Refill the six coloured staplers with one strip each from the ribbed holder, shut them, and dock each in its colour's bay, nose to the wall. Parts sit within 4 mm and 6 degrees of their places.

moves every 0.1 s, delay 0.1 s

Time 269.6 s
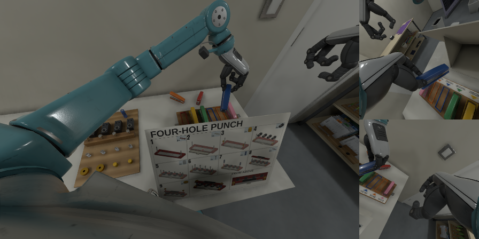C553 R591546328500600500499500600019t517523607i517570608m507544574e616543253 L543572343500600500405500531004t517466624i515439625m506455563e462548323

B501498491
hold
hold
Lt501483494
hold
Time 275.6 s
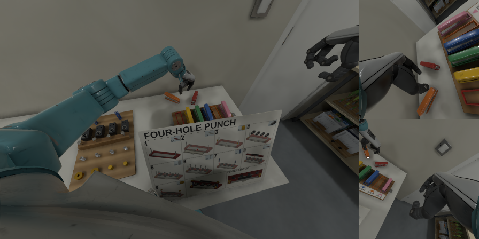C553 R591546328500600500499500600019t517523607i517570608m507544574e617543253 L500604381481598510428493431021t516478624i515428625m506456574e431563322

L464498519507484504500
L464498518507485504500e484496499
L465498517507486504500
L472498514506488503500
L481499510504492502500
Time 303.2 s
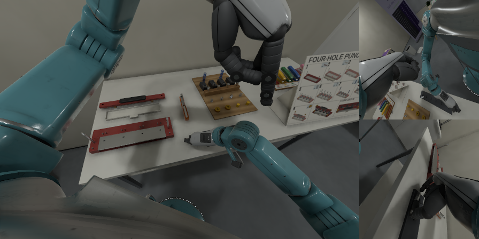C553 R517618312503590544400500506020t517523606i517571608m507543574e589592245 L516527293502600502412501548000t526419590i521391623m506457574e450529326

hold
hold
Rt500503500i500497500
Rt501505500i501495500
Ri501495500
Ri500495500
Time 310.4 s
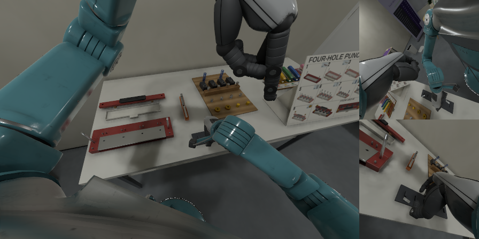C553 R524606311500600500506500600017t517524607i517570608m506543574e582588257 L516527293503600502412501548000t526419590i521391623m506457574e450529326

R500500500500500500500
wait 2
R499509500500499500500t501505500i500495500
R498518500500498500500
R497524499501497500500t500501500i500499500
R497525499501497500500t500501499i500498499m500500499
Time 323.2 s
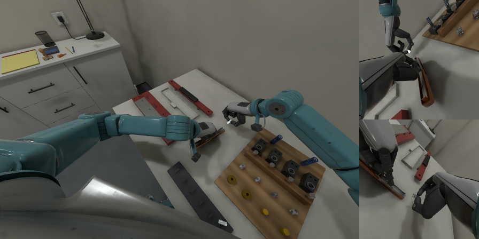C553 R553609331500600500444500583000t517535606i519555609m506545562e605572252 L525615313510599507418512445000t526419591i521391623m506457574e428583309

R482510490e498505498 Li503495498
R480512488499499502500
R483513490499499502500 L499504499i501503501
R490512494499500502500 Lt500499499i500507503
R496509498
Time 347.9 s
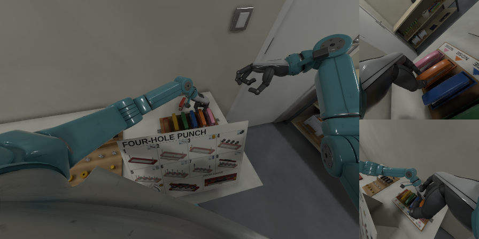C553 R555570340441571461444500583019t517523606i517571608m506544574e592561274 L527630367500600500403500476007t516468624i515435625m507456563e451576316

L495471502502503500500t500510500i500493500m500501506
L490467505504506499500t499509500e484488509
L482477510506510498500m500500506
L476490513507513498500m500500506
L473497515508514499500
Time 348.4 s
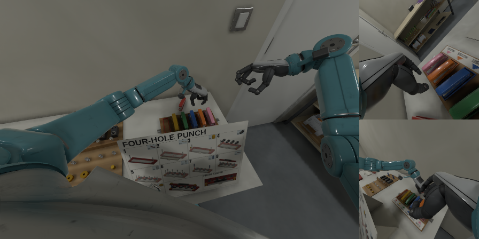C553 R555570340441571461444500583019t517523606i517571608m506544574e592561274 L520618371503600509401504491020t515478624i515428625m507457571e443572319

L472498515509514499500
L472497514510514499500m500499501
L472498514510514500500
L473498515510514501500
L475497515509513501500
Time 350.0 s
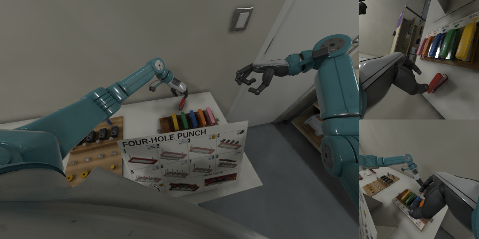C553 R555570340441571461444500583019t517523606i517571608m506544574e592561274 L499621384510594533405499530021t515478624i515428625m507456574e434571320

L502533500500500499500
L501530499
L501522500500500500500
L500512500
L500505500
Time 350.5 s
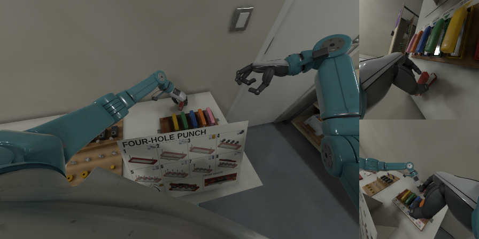C553 R555570340441571461444500583019t517523606i517571608m506544574e592561274 L500634383511594532405500531021t515478624i515428625m507456574e439574318

hold
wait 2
Lt500495500i500505500
hold
Li500505500
Lt500496500i500505500
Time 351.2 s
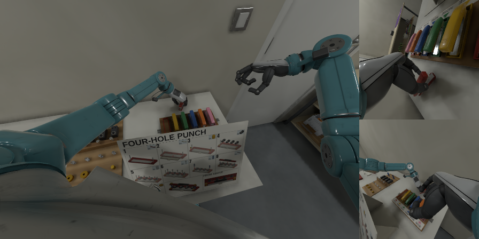C553 R555570340441571461444500583019t517523606i517571608m506544574e592561274 L499634383511594532405500531015t515474624i515432625m507456574e439574318

Li500505500
Lt500496500i500505500
Lt499496500i500506500
Lt499496500i500506500
Lt500496500i500501500
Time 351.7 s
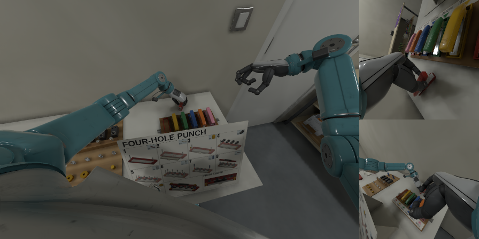C553 R555570340441571461444500583019t517523606i517571608m506544574e592561274 L499634383511594532405500531007t515469624i515439626m507456575e439574318

Lt501494498i501507497m500500499
Lt501488496i502513495m500500497
Lt502483494i504519493
R496503501500501500500 L501494500i503517493m500500497
R490507503500504499500 L500483500t502483494i503518493m500500497
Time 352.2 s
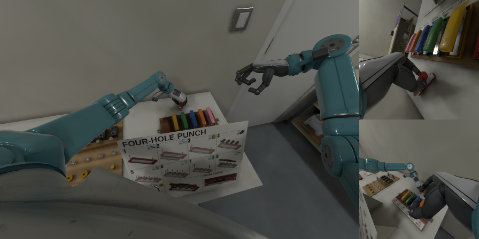C553 R555570340441571461444500583019t517523606i517571608m506544574e591562274 L499634383511594532405500531004t515468624i517441625m507456572e439574318

R482513506501507499500 L500472499499497500500m500500497
R475518508501509499500 L501465496498492499500m500500497e477493502
R474519508501509499500 L500467494497488499500
R478515507501508499500 L500474492496485499500m500500497
R487509504500505499500 L502479491495483498500
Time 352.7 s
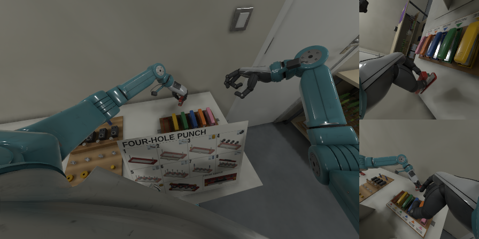C553 R544578344438572470456500590019t517523606i517571608m506544574e588571271 L499619382507595531402502518004t515468624i518441625m507456568e428572318

R495504502500502500500 L502480491496482498500i501517493m500500497
L501481492496482499500
L501481491496482500500t503483494m500499498
L501481491496483500500
L501481491497483500500
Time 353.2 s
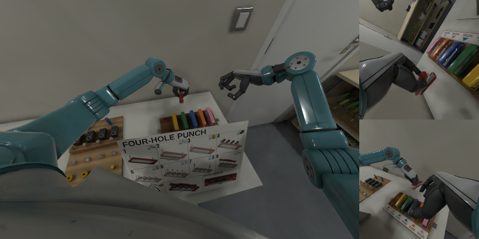C553 R541579345437573472459500591019t517523606i517571608m506544574e587572271 L500608376499597525401503484005t516468624i516441625m507455564e422571317

L501481492497482500500
L501481492498482500500
L501480492498482501500
L501480491498482501500
L501481491498482501500
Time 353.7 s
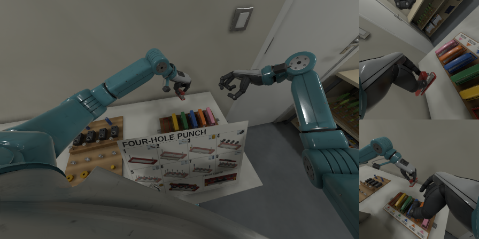C553 R542579345437573472459500591019t517523606i517571608m506544574e587572271 L500598372491598519412501453005t516468624i516441625m507455563e422569318

L501481491499482501500
L501481491500482502500
L501481492500482502500
L502481492499482502500
L502480491500482503500
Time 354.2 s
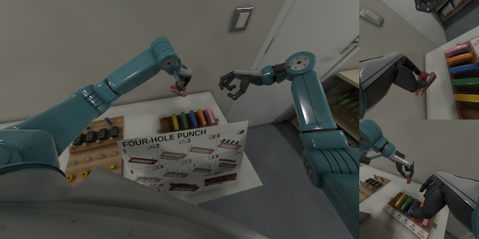C553 R542579345437573472459500591019t517523606i517571608m506544574e587572271 L500588367484598513433499426005t516468624i516441625m507455563e428566321

L501481491500482503500
L501481491500482503500
L501483492501484503500
L501487494501488503500
L501492496500493502500
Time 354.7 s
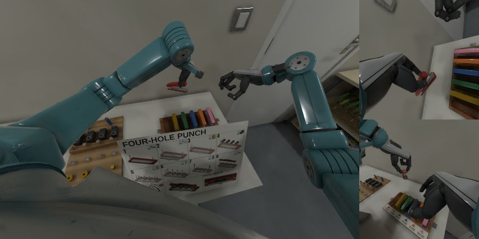C553 R542579345437573472459500591019t517523606i517571608m506544574e587572271 L500578362476597508460497408005t516468624i516441625m507455563e438562324

L500496498500497501500
hold
hold
hold
B499501500
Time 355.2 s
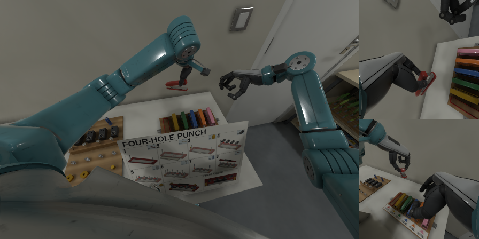C553 R542579345437573472459500591019t517523606i517571608m506544574e587572271 L500576361475596507464497407005t516468624i516441625m507455563e439561324

B497505500
B494510500
B490515500
L499500500 B487520500
B484525501
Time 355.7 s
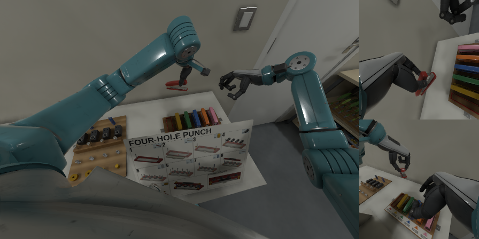C553 R541579345437572472459500591019t517523606i517571608m506544574e587572271 L500577361474596506464497407005t516468624i516441625m507455563e439561324

B482530501
B479534500
B476538500
B474542500
B472546501
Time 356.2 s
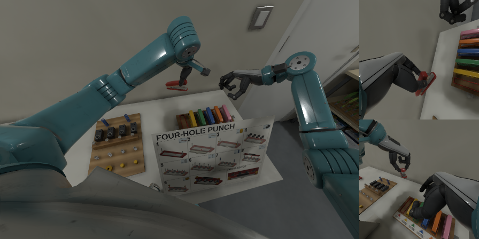C553 R541579345437572472459500591019t517523606i517571608m506544574e587572271 L500577361474596507464497407005t516468624i516441625m507455563e439561324

B470549501
B468551501
B466554500
B465556500
B464558501
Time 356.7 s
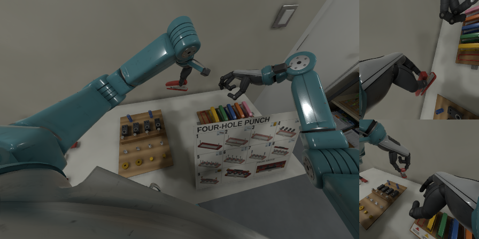C553 R541579345437572472459500591019t517523606i517571608m506544574e587572271 L500577361474596507464497407005t516468624i516441625m507455563e439561324

R499500500 B463559501
B463560500
B463560500
B463560501
B463560501
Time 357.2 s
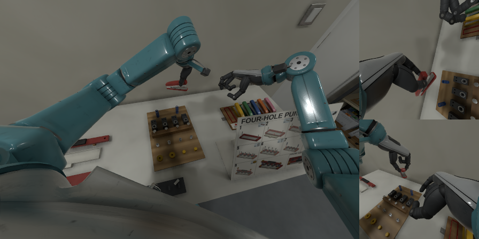C553 R541579345437573472459500591019t517523606i517571608m506544574e587572271 L500577361475596507464497407005t516468624i516441625m507455563e439561324

B463559501
B464557501
B465555500
B467553500
B469551501
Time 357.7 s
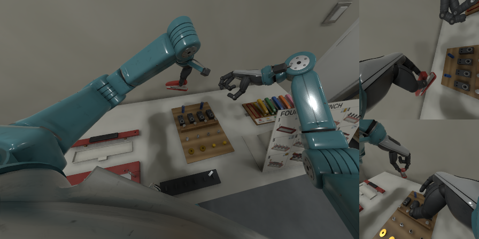C553 R541579345437573472459500591019t517523606i517571608m506544574e587572271 L500577361475596507464497407005t516468624i516441625m507455563e439561324

B470548501
B472544500
B475541500
B477537500
B480533501
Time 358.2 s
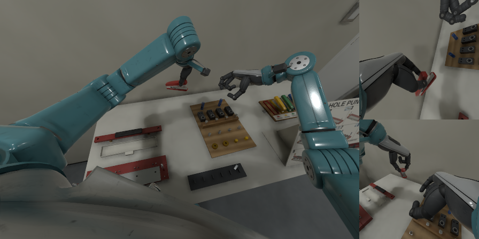C553 R541579345437573472459500591019t517523606i517571608m506544574e588572271 L500577361475597507464497407005t516468624i516441625m507455563e439561324

B483528501
B485523500
B488518500
B492514500
B495509500
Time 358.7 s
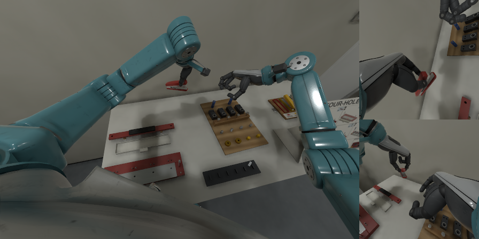C553 R541579345437573472459500591019t517523606i517571608m506544574e588572271 L500577361475597507464497407005t516468624i516441625m507455563e439561324

hold
hold
hold
hold
hold
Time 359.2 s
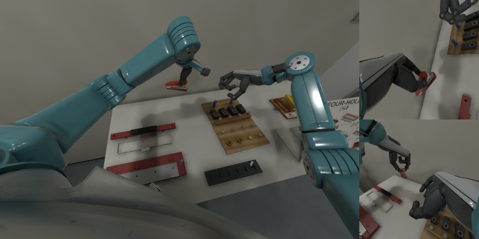C553 R541579345437573472459500591019t517523606i517571608m506544574e587572271 L500577361475596506464497407005t516468624i516441625m507455563e439561324

hold
hold
hold
R500504500e499505501 L500504500e503508499
R500512500e498515502 L500512500e506521499
R500521501e499524503 L501521501e507531500
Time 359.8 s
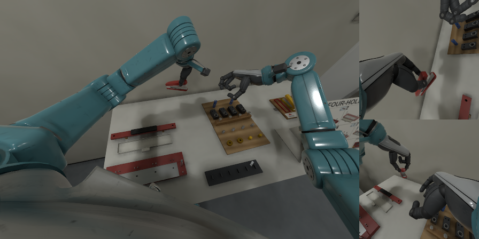C553 R541580345437573472459500591019t517523606i517571608m506544574e587574271 L500577361475597507464497407005t516468624i516441625m507455563e440565323

R500526502e500529502 L501526501e508535500
R501528501e500530502 L500527501e505533501
R500523500499500500500e501528502 L500523500e501524505
R500520499e502526503 L500520500500500500500e497517509
R500520500e503526502 L500520500e495514510
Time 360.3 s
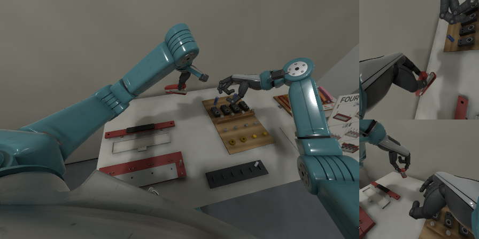C553 R540581341437572471459501591019t517523606i517571608m506544574e586577268 L499579357475597507464497407005t516468624i516441625m507455563e440568321

R500521500e503527502 L500520500e495513510
R500519500e503526503 L500518500e495512511
R500514499501500500500e504525504 L499514499e497511511
Re503515503 Le499506508
hold
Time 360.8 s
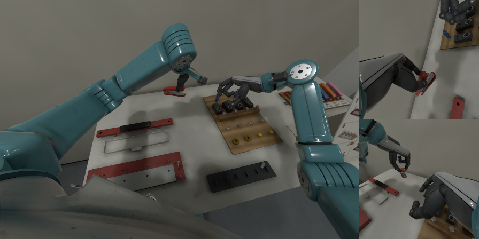C553 R538579336437573472459500591019t517523606i517571608m506544574e586578264 L497577352474596506464497407005t516468624i516441625m507455563e436563321

hold
hold
hold
hold
Re507496499
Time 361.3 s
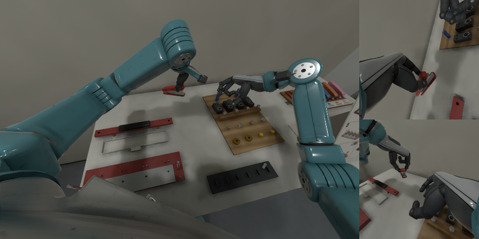C553 R538579336437573472459500591019t517523606i517571608m506544574e586578264 L497576352475597506464497407005t516468624i516441625m507455563e436562321

Re516491497
Re520487496
Re520485496
R500499500e519484497
Re516485497
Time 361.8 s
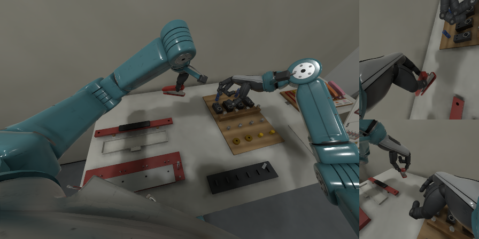C553 R538579336437573472459500591019t517523606i517571608m506544574e595571263 L497576352475597506464497407005t516468624i516441625m507455563e436562321

hold
hold
hold
Rt500498500i500502500 L500509499501496501500
L500519497501492502500e500503499
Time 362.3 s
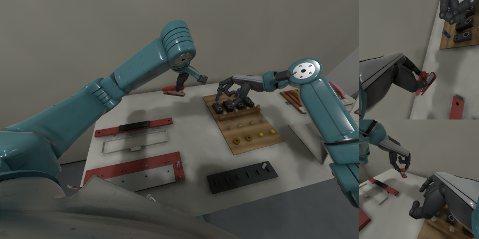C553 R538579336437573472459500591019t517523606i517571608m506544574e597569263 L497577352475596506465497406005t516468624i516441625m507455563e436563321

L501531496501489503500e500502500
L501538496502486503500e502502499
L502542495503484503500e506503499
L502542495503484503500e510503499
L501537496502487503500e510507497
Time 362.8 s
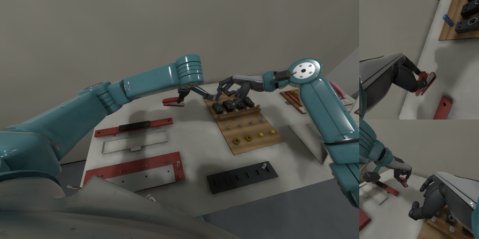C553 R538579336437573472459500591021t517521606i517572608m506544574e597569263 L497595350468595503489499401005t516468624i516441625m507455563e439564321

L501529497501492502500
L500521498501496501500
L500515499
L501512500
L501511500
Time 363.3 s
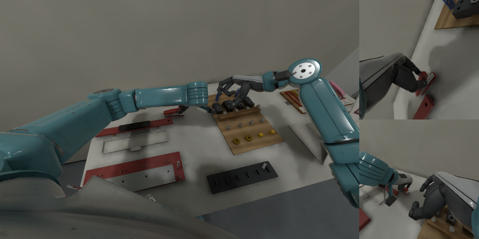C553 R538579336437573472459500591021t517521606i517572608m506544574e597569263 L497608349466594501500501400005t516468624i516441625m507455563e441569319

L500506500500500496500
L499502500500500491500
L498501500499501487500
R499502500 L497501500499501485500
R494508502500503500500 L497500500500500485500
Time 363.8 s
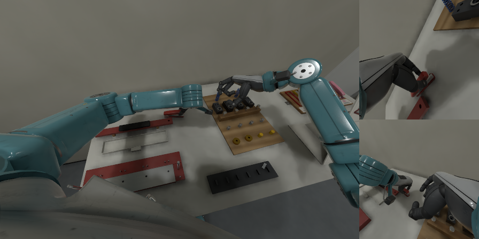C553 R538579336437573472459500591021t517521606i517572608m506544574e597569263 L498611349479598500499500400005t516468624i516441625m507455563e433572317

R486516506500506500500 L497501500500500485500
R477525509500509499500 L497501500500500484500e473503493
R471532511501511499500 L496501500500500484500
R468535512501512500500 L496502500499500484500
R468536513500513501500 L497502500499500484500
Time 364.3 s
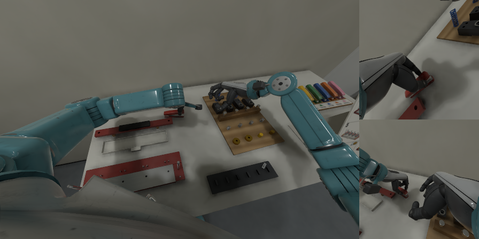C553 R527591340434573481473500596021t517521606i517573608m506544574e591577262 L497610349508600501499501400005t517468624i516441625m507455563e420574313

R468536513500513501500 L497502500500500484500
R468536512500513502500 L497502500500500484500
R469534511500512502500 L497502500500500486500
R471532510500510501500 L497501500500500490500
R475528506501507501500 L498501500500500494500
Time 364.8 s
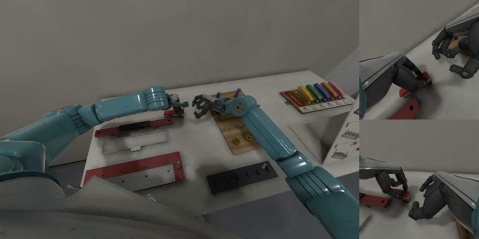C553 R510610347430571496494500600021t517521606i517573608m506544574e578587261 L497611349534594501499501400005t517468624i516441625m507455563e408576307

R479524503
R482519501500501500500
R486514501
R492508500
R497504500
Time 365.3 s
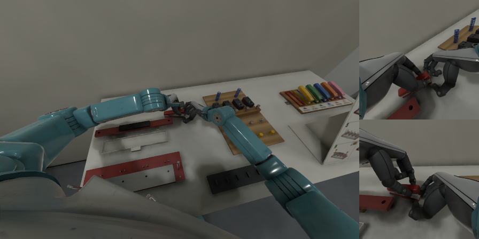C553 R500620349429570499499500600021t517521606i517573608m506544574e570590261 L497611349538593501500501400005t517468624i516441625m507455563e407576306

Lt500482494m500500499
hold
hold
Rt500505500i500495500
hold
Ri500495500
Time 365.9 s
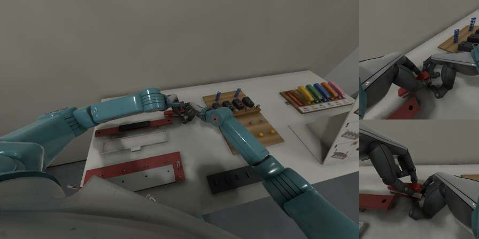C553 R499621349429570499499500600018t517524606i517570608m506544574e570590261 L497611349538593501500501400005t517468624i516441625m507455563e407576306

Ri500495500
Rt500501500i500495500
Rt500502500i500495500
Rt500503500i500500499
R499500500t501504500i500501500
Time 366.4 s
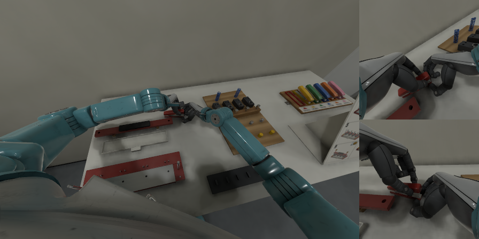C553 R500621349429570499499500600011t517528607i518564608m507544574e570590261 L497611349538593501500501400005t517468624i516442625m507455563e407576306

Rt501504500
Rt500502500
Rt500502498i501496498m500500499
Rt500505497i501492497m500500497
Ri501493497
Rt501506497i501493497m500500497
R500501500t501507497i501492497m500500497 L498496500
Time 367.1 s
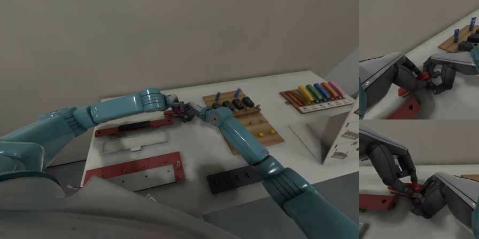C553 R499621349429570499499500600008t517531606i518564607m507544571e569590261 L497611349537593501500501400005t516468624i516441625m507455563e407576306

R500502500m500500497 L495488500
Rt501508497m500500497 L491481500
Rt500509496i501492496m500500497 L487477500499499500500
Rt501510496i502491496m500500497 L483479500e485484502
Rm500500497 L479482500
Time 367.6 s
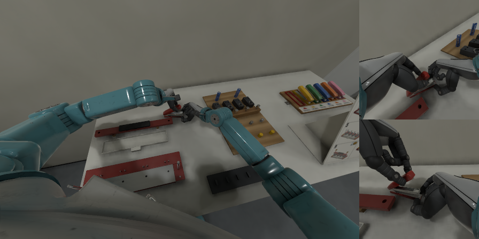C553 R499621349429570499499500600008t518530606i518563608m507544566e569590261 L491601348538593500500500400005t516468624i516441625m507455563e402571307

L477486500
Rt500510496m500501498 L475490500
L473494500
L472499500
L473503500
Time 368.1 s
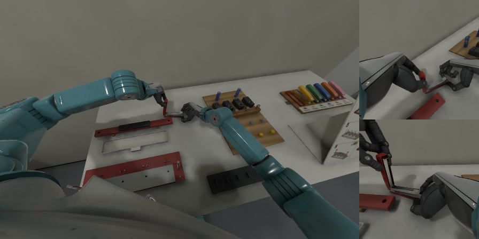C553 R499621349429570499499500600008t519531606i518563608m507545563e569590261 L478596349538593500500500400005t516468624i516441625m507455563e390562301

L474508499
L475512499
L477516499
L480519500
L483522500
